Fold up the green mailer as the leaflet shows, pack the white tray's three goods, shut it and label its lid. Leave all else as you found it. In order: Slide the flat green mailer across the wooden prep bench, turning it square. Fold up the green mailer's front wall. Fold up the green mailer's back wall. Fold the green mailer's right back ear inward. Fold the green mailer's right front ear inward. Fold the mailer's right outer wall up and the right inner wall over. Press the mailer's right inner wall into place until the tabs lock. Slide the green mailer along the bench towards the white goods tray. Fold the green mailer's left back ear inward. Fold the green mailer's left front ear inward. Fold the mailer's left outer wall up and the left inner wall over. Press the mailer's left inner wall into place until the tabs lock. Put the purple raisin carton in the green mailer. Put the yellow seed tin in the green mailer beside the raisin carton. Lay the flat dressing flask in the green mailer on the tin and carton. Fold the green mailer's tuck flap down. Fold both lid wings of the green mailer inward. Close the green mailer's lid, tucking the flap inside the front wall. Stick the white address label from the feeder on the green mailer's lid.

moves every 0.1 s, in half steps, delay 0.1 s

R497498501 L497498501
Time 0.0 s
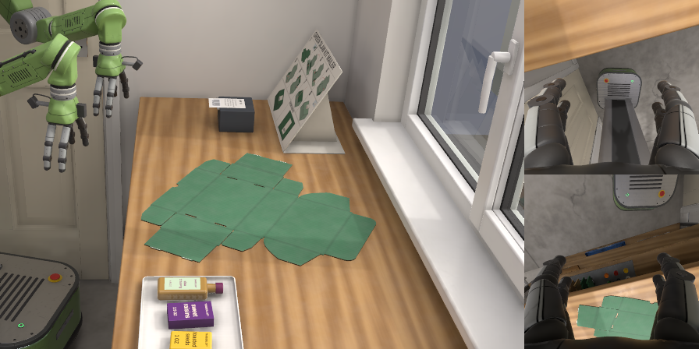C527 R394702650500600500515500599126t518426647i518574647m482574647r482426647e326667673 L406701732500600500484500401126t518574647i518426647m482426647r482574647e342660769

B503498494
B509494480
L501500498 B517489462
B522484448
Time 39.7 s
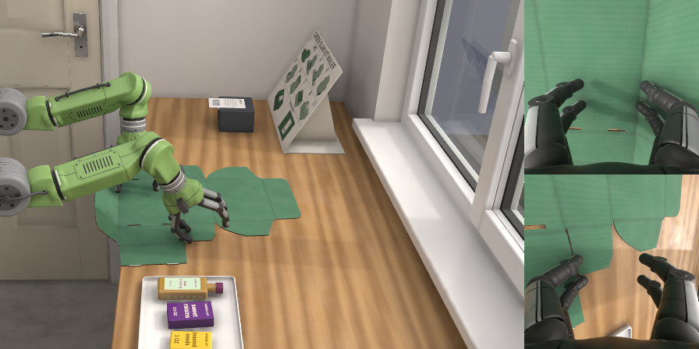C527 R482727616546585525587451505079t519452646i518548647m482548646r482453647e381685574 L434731667506598481402503482080t518548646i518452647m482452646r482547647e355681660

R475500492500506500500 L485500500500506500500
R471500491500506500500 L483500500500506500500
R473498491500506500500r500497500 L485498500500506500500r500502500
R477500493 L487498501
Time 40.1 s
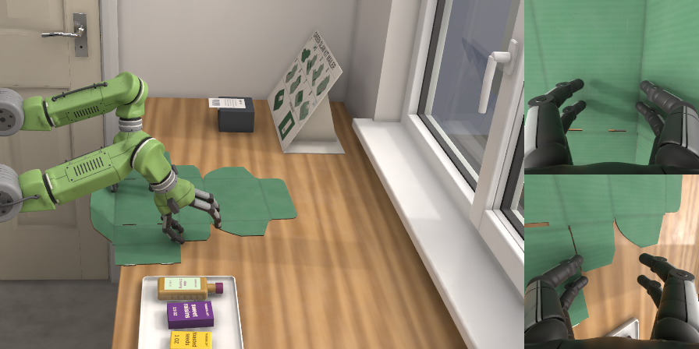C527 R477727614547585523587451502079t519452646i518548647m482548646r482454647e377688573 L431731667506598481401503486080t518548646i518452647m482452646r482547647e353682660

R485498494500502500500r500496500 L492498499500502500500
R500482489500502500500 L504492500r500502500
R504462489 L523486501500502500500
R466456504504500501500r500499500 L552486499
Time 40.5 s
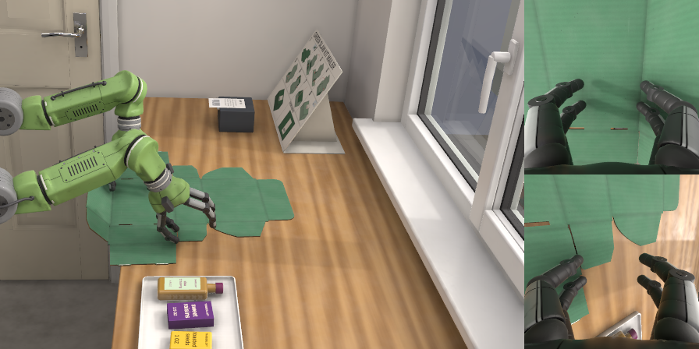C527 R476723612548585522587451500079t519452646i518548647m482548646r482451647e375688572 L432730667505598480401503488080t518548646i518452647m482452646r482549647e355681660

R419462519508502501500r500501500e481504499 L574492497497500503500r500499500e578480514
R395466527510502502500 L583492497495500502500r500499500
R389466529510502502500 L581494498494500500500
R389466531509500504500r500501500 L565506498496500499500t500500501
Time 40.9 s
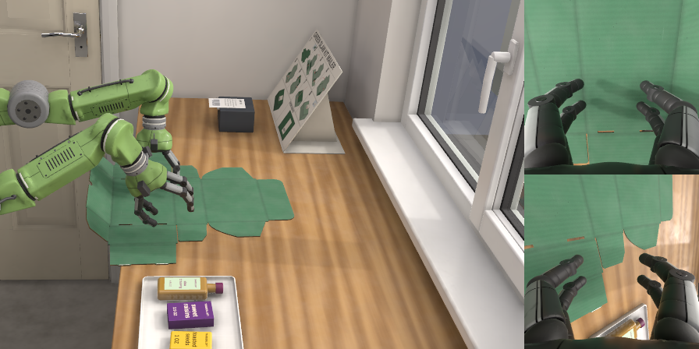C527 R459716617548584526587452496079t519452646i518548647m482548646r482451647e366692571 L447729667502597477401500489080t518548646i518452647m482452646r482548647e368676663

R391466530509500504500 L546516499498500499500
R391466530509500504500 L522520498
R391468530509500504500 L505516498
R391476530508500501500 L496516499
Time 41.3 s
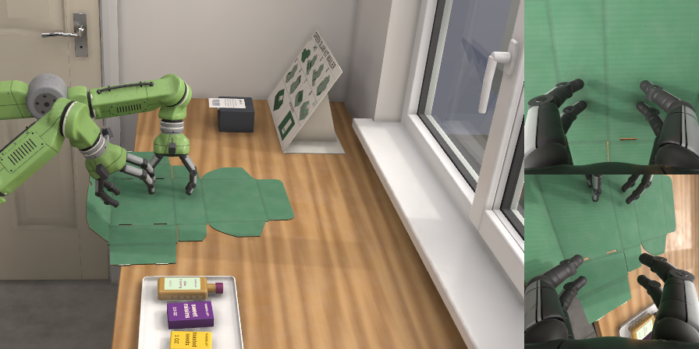C527 R436709624547582532588453492079t519452646i518548647m482548646r482452647e351695569 L456732667502597476401499489080t518548647i518452647m482453646r482548647e379672665

R397492530509500499500 L496520499
R412524532508500497500 L498524499
R428554529505500493500 L496526499m500498501
R456572523504500495500 L496528499
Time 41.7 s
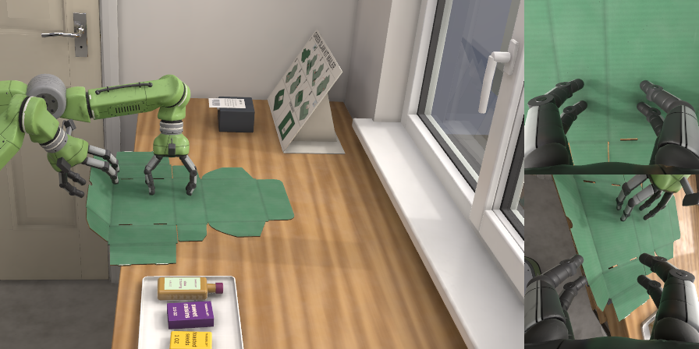C527 R415710630549579536586451489079t519452646i518548647m482548646r482452647e337699564 L456732667503597477401500489080t518548647i518452647m482454646r482549646e379672665

R481572516 Lm500496501
R494548510500498500500
R499518504 Lm500495501
Lm500494501r500497502
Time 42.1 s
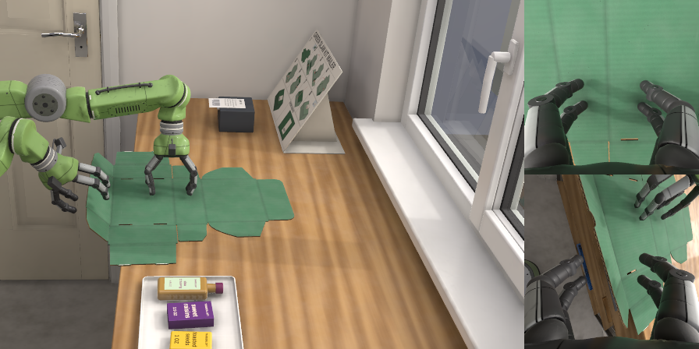C527 R410722633551578537586449489079t519452646i518548647m482548646r482452647e330704559 L456732667503597477401500489080t518548647i518452647m482455646r482550646e380673665

hold
Lm500493501r500496502
Lm500492501r500496502
R503502503
R507502505 L494528500496500500500r500495502
Lm500491501
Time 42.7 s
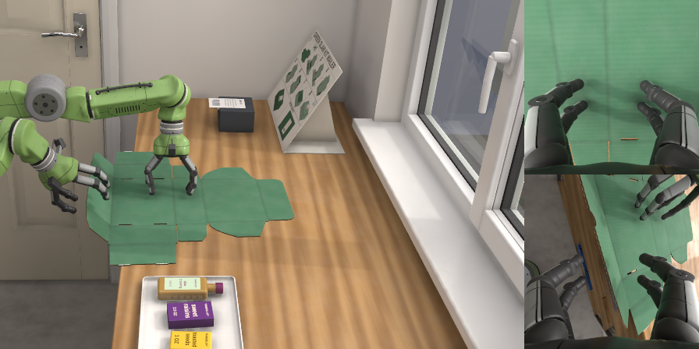C527 R410722633551578537586449489079t519452646i518548647m482548646r482452647e330705559 L456732667503597477401500489080t518548647i518452647m482454646r482549646e380672664

Lm500491501
hold
Lm500490501r500495502
hold
hold
Lm500489500
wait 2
R537502500500496500500 L496534499m500488499
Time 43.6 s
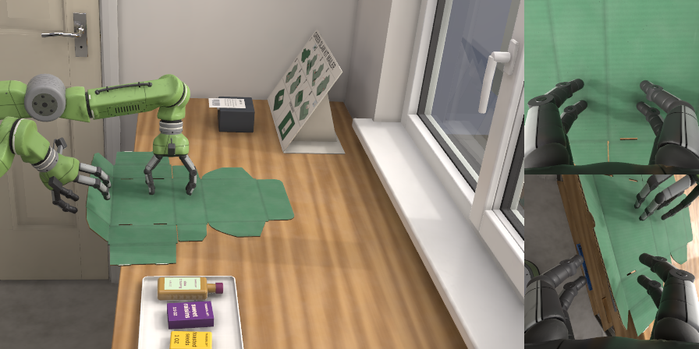C527 R411722633551578537586449489079t519452646i518548647m482548646r482452647e330705560 L456732667503597477401500489080t518548647i518452647m482454647r482548647e379673665

R570500502502490501500 L496538499
R571486511503490508500
R561472520505492515500 Lr500495502
R560472522504492517500 Lm500494500
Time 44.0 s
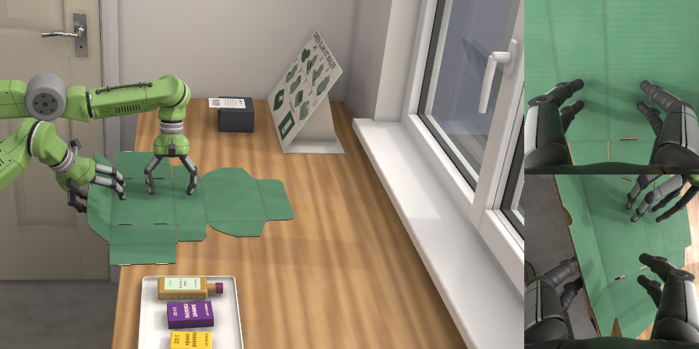C527 R422720634545579541588453493080t519451646i518548647m482548646r482452647e341701566 L456732667502597477401500489080t518548647i518452647m482449646r482549646e380672665

R565482520502492516500 Lm500495500
R564494517501494513500t499502501
R558504512500496511500 Lm500496500
R550512509500498506500r500504500 Lm500497501r500494502
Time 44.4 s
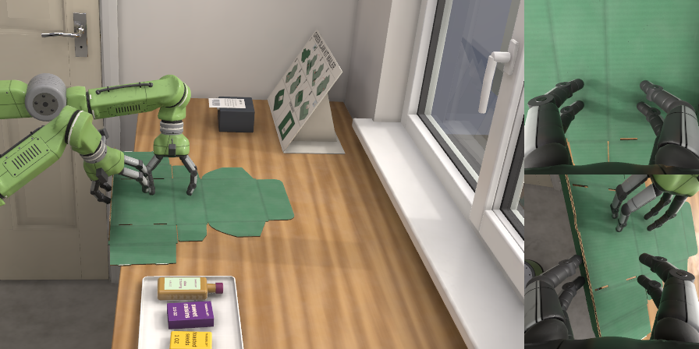C527 R433717638535583544593462497081t519451646i518548647m482548646r482449646e353695571 L456732667502597477401500489080t518548647i518452647m482449646r482549646e380672665

R544518509500500504500t500502500r500507500
R538522509501500503500t500501500r500510501 Lm500498501
R529522507501498503500t501500500r500513501 Lm500499501
R502502501r500516501 Lr500494502
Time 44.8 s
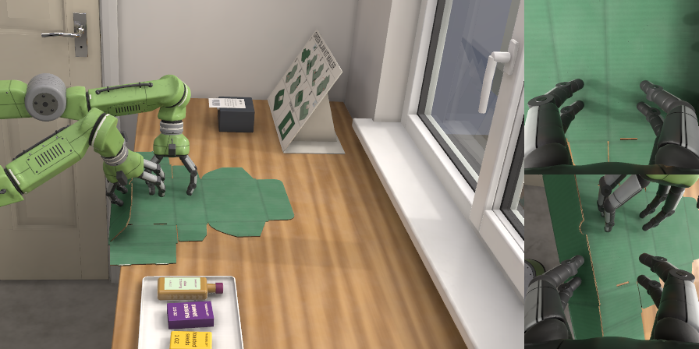C527 R442720639530584545594467499079t518453647i518548647m482548646r482442645e361691574 L456732667503597477401500489080t518548647i518452647m482449647r482549646e380672665

R474484496503500499500r500520502 Lm500501501r500494502
R455478493506500500500r500520501
R450480491509498506500r500515501 Lm500501501
R454472480508494512500 Lr500492502
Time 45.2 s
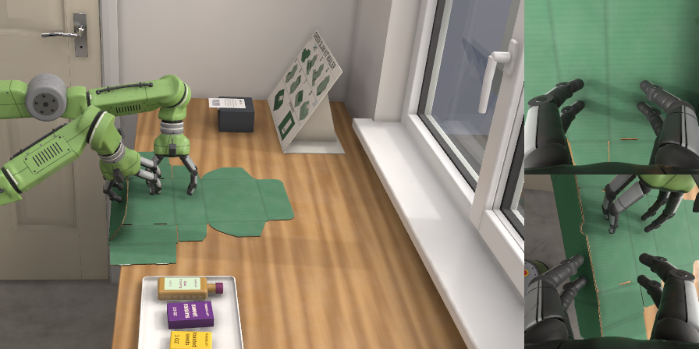C527 R437717638528584547595469499079t519453647i518548647m482548646r482453646e358691573 L456732667503597477401500489080t518548647i518452647m482450647r482550646e380672665

R468462466509496516500r500506500
R508466447517514528500r500502500 Lm500502501
R548476435524532542500r500499500 L494532500r500491501
R569480429528540548500r500496500 L494508500m500503500r500491502
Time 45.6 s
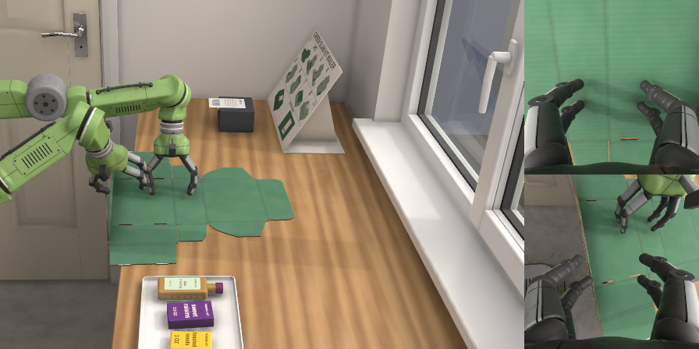C527 R432709631519582554598482494079t519452647i518548647m482548646r482461647e357689568 L456732667503597477401500489080t518548647i518452647m482449647r482549647e380672665

R572482428530542549500r500492500e561470466 L490484498m500504500
R568484432530542549500r500492500 L468480500498500499500m500505500r500493501
R561484438529542546500 L442484500503496499500m500502500r500501500
R557492450529542546500 L427496499504496501500r500506499
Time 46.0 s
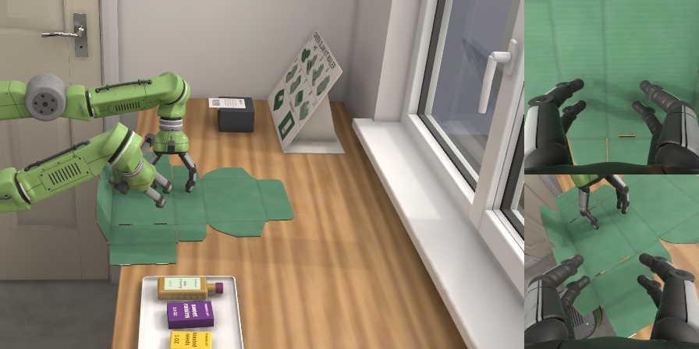C527 R448706617508573568591523465079t519452647i518548647m482548646r482455647e369682560 L454730667502597476401499489080t518548647i518452647m482452647r482541648e376672664

R558502463529544546500 L427498499503496503500m500499500
R563518478529544546500 L431502500503496503500r500505499
R566528492529544546500 L437504501503498503500
R563534504529544546500 L461504501r500501499
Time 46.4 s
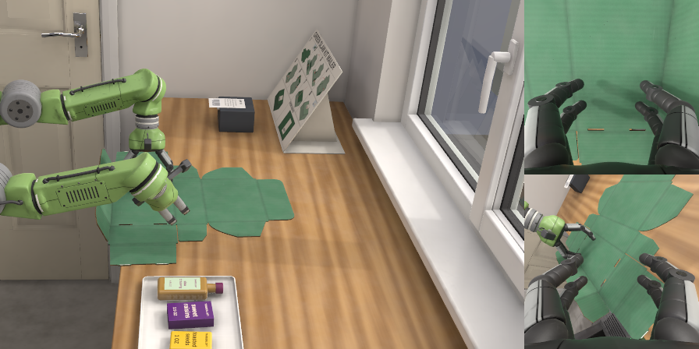C527 R463706608507557581556565449079t519452647i518548647m482548646r482453647e382675554 L437729667503598480401500485080t518548647i518452647m482452647r482547647e359678661

R562536507529544546500e541504495 L484500502500500504500e496498500
R560540511529544546500 L496500500
R556538512526542543500
R534522507516526526500 L498498499500500500500
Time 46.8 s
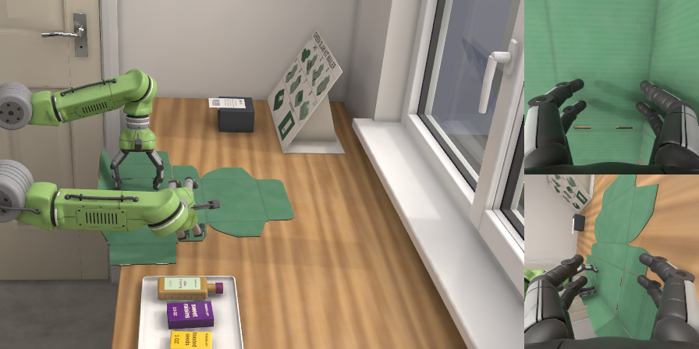C527 R475712610515544589517587454079t519452647i518548647m482548646r482453647e389675553 L434730667501598480401498485080t518548647i518452647m482452647r482548647e359678661

R509508504503510508500
hold
hold
hold
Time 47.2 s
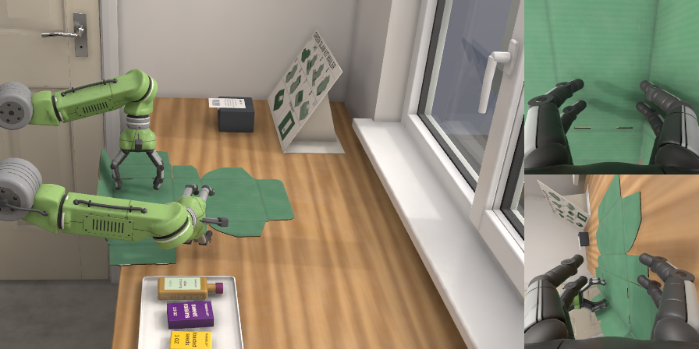C527 R480715611520540589501591458079t519452647i518548647m482548646r482453647e392674553 L434729667501598480401498485080t518548647i518452647m482452647r482548646e359677661

L498500499
R496500500
R491500501
hold
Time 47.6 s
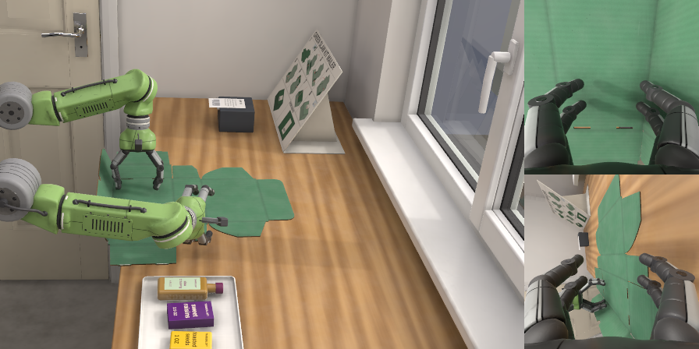C527 R480715611520541589502591458079t519452647i518548647m482548646r482453647e392674553 L434729667501598480401498485080t518548647i518452647m482452647r482548646e359677661

hold
R498496499
hold
hold
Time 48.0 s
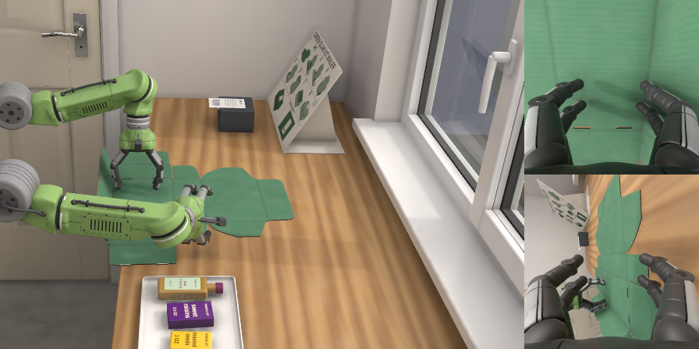C527 R480715611520541589502591458079t519452647i518548647m482548646r482453647e391674553 L434729667501598480401498485080t518548647i518452647m482452647r482548646e359677661

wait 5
R496498499
R496496499
hold
hold
hold
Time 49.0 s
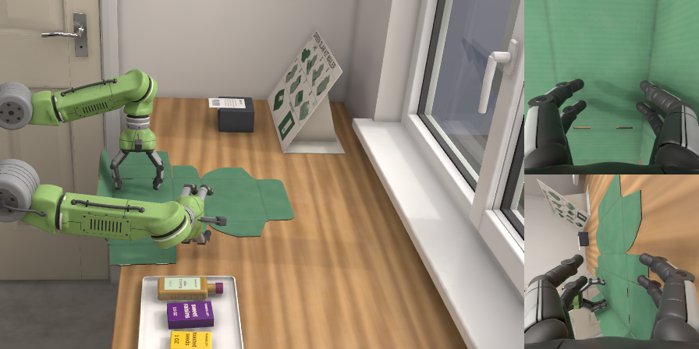C527 R480715611520541589502591458079t519452647i518548647m482548646r482453647e391674553 L434729667501598480401498485080t518548647i518452647m482452647r482548646e359677661

R494518504e501516503 L498510499e504498501
R492534510 L498520499501500498500
R491534512502500501500 L496518499502498494500
R494520509 L494510500503500488500
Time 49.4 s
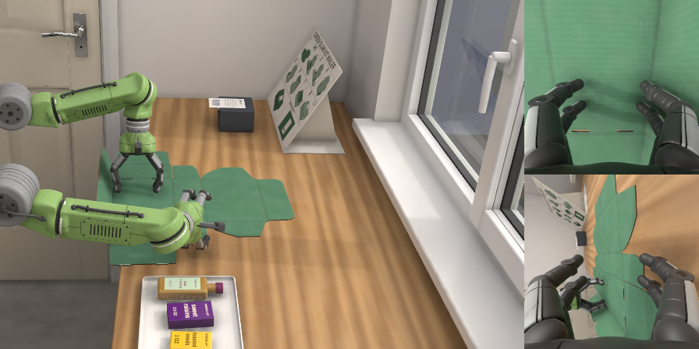C527 R479721613520540589502591459079t519452647i518548647m482548646r482453647e391678554 L434732667503598481401500485080t518548647i518452647m482453647r482548646e357679660

L490508498504500480500
Re497508501 L490506498505500472500e442550488
L489506500504500469500
L489506500502500473500r500500501
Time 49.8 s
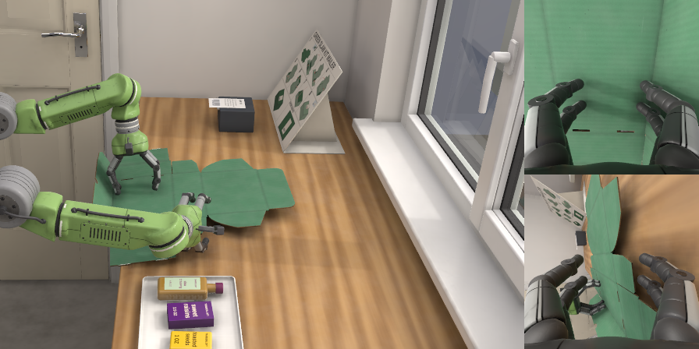C527 R478722613520540590502591459079t519452647i518548647m482548646r482453647e391679554 L433731667521597485403519485080t518548647i518452647m482452647r482548646e346686658

L494508500500500483500
Lr500501502
hold
hold
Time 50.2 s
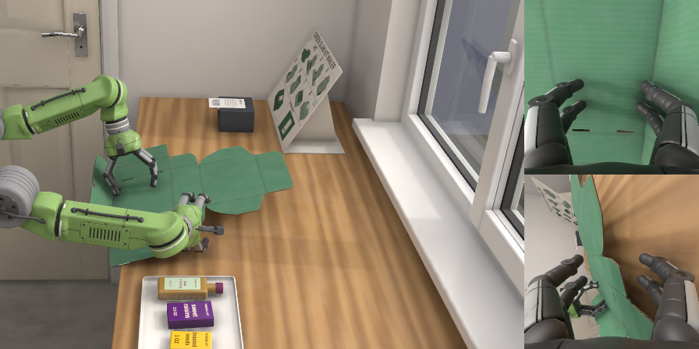C527 R478722613520540589502591459079t519452647i518548647m482548646r482453647e391678554 L432731667528595486405526485080t518548647i518452647m482452647r482548646e342689657

hold
R497500501
Lr500501501
hold
Lm500499500
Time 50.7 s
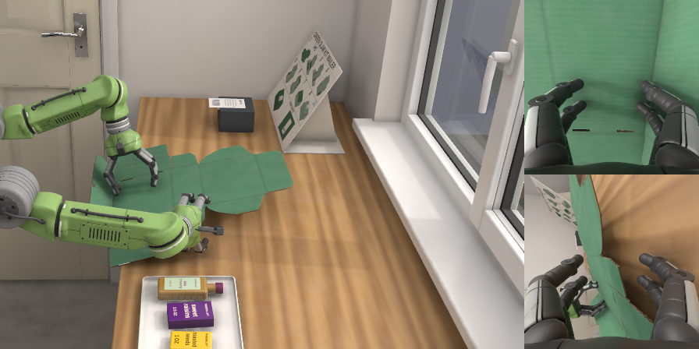C527 R478722613520540589502591459079t519452647i518548647m482548646r482453647e391679554 L432731667528595486404526485080t518548647i518452647m482452647r482548647e342688657

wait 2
R498500516
R497500535
R493498555
R488496573501502496500 L498510499
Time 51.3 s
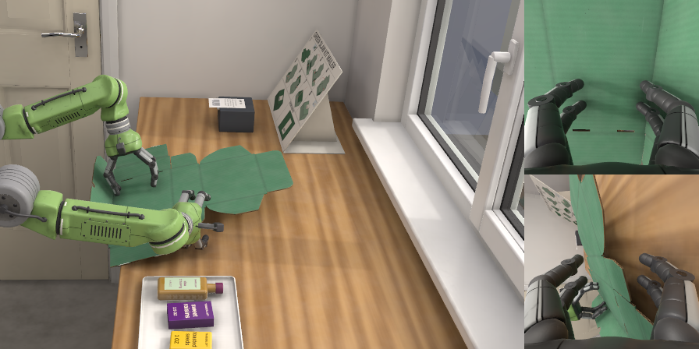C527 R478722618520540589502591459079t519452647i518548647m482548646r482453647e391679556 L432731667528595486404526485080t518548647i518452647m482452647r482548647e342688657

R482494581503502493500 Lm500498500
R479492580504500489500
R484490562506500490500
R486492546504500489500 L501510498498500499500
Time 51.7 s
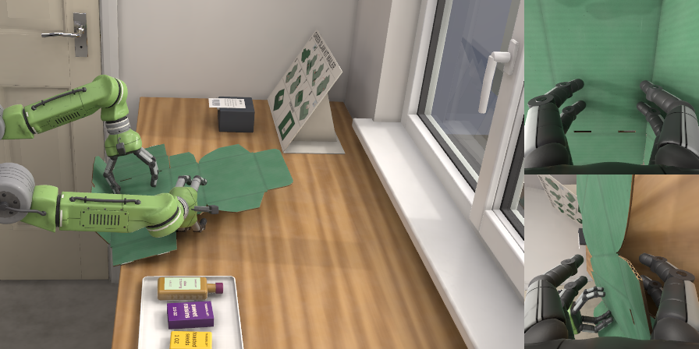C527 R474720635522536590508592461079t519452647i518548647m482549646r482453647e386682564 L432731667528595486404525485080t518548647i518452647m482452646r482549647e342688657

R487488527503498475500 L503512497498500506500
R486486514502498462500 L503514497497500514500
R485496505503494460500m500499501 L505516498494500519500
R485506500500490463500 L505518498494500521500m500499501
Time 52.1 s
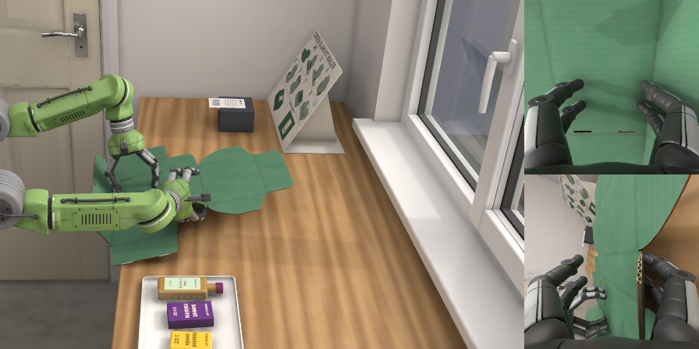C527 R472718639527530591526589463082t519452647i518550647m482548646r482453647e381687565 L433731667521597485403519485080t518548647i518452647m482452646r482549647e346687658

R486510499497486464500i500496500 L504518500495500524500r500499500
R481508499491482462500i500493500 L503520499495502524500
R475504498489480459500i500490501m500499500 L501522498494502519500r500497500
R471504497486478454500i500488501 L496522499494500515500
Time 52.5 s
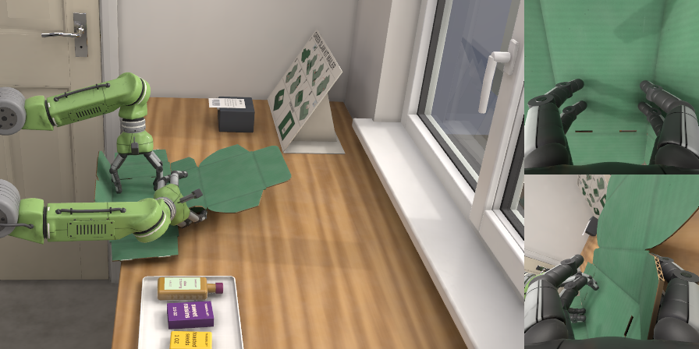C527 R467721639524527593558573464089t519453647i518557646m482548647r482453647e378693564 L434731667506598483401503485080t518548647i518452647m482454646r482551647e357680660

R467502497482476448500i500485501 Lm500496502r500495500
R461504500478478442500i500483501m500499499 L494520498m500496502r500495500
R461508500476480441500i500481501 Lr500494500
R463514500473482444500i500480501 Lm500495502r500494501
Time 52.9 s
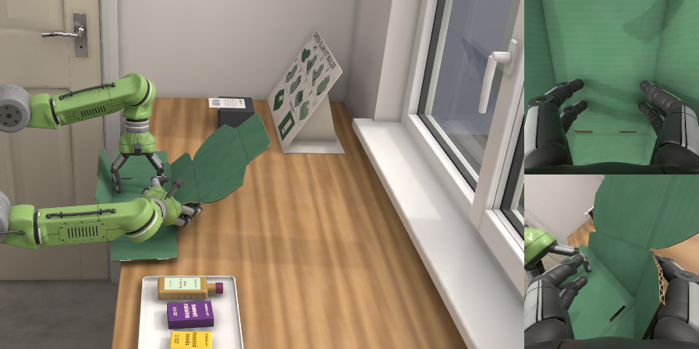C527 R461722638521531593584543467088t519453647i518556646m482548647r482453647e374697563 L434732667503598482401501485080t518548647i518452647m482454646r482551646e358679660

R470516501472486446500i500480500 Lr500494501
R473518502473492448500i500483500m500501500 Lm500494501r500494501
R476520501478496448500i500486499 Lm500493501r500494501
R478522502483496450500
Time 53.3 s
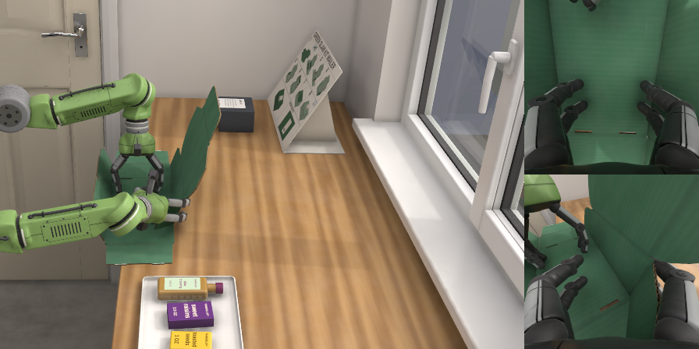C527 R456726637528538588595500469078t519452647i518546646m482547646r482453647e365703562 L434732667503598482401500485080t518548647i518452647m482455647r482549646e358679660

R483520504490498470500m500501500 Lm500492501r500494501
R491518507496500490500i500490500
R497514507i500492501m500501500 Lm500492500
Ri500493501
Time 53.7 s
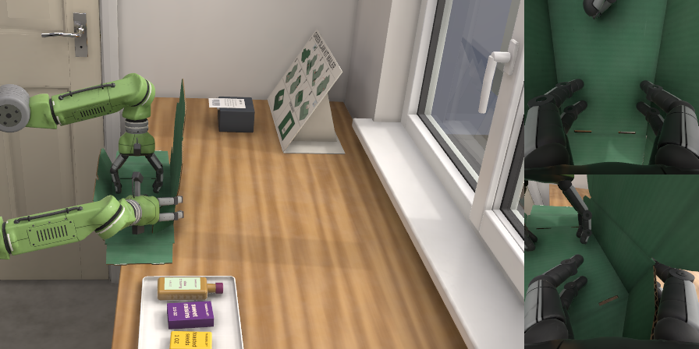C527 R454727637535536586593480470075t519452647i518544646m482548646r482453647e358707562 L434732667503598482401500485080t518548647i518452647m482453647r482548647e358679660

Ri500494502r500499500 Lm500492500r500495500
Ri500495501
Ri500495501 Lm500491500
R497518507i500495501 L497514501
R497524507i500496501 L499510502
Rr500498500 L500490504497502503500
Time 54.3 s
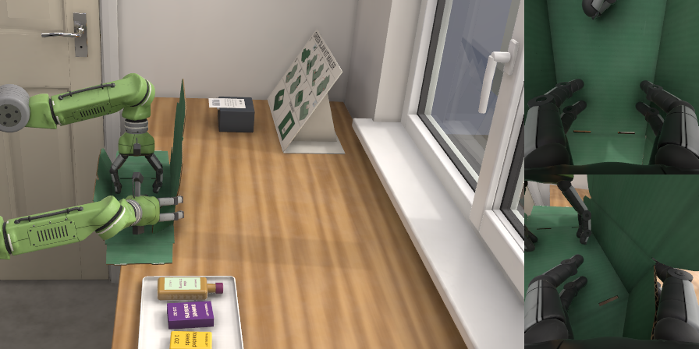C527 R454728637535536587594480471077t519452647i518545647m482548646r482453646e358707562 L434732667503598482401500485080t518548647i518452647m482452647r482547647e358679660

R496524505i500496500 L500470515m500492500
Ri500497500 L501466556496500494500m500501500r500502500
Rr500499501 L497476598493496484500m500506500r500504500
Ri500498500 L495482619491496479500
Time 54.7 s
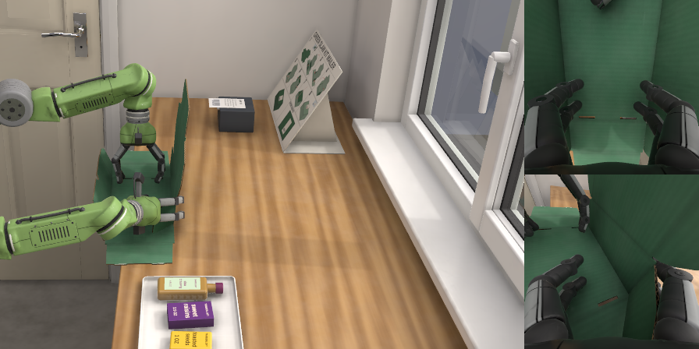C527 R454728637534536587594481471077t519452647i518546647m482548646r482452646e359707562 L434727675505598480401502485080t518548647i518452647m482446647r482544647e359676663

L496484623491496479500r500503500
Rm500500501r500498502e495504502 L497486621493494480500m500502500e496508559
Ri500497500 L499488616493494480500
L511492595494496483500
